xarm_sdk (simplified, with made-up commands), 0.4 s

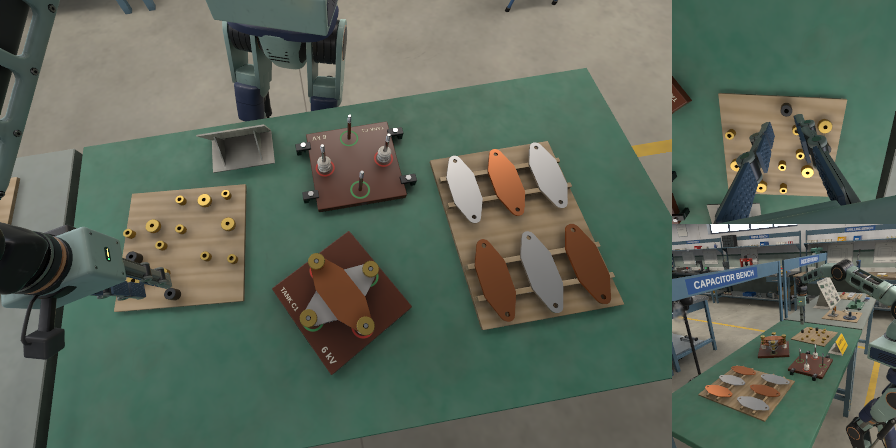R 694 2 106, -2 0 -100, 58 -82 -1, 33. Base. Camera 687 334 602, -31 -10 -94, -22 97 -3
arm.set_servo_cartesian([693.6, 2.3, 105.6, -179.6, 1.0, 35.4])
arm.set_gripper_position(205)
base.move(0.0, 0.0, 0.0)

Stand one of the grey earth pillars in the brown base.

arm.set_servo_cartesian([701.4, -1.7, 65.2, -180.1, 0.3, 35.3])
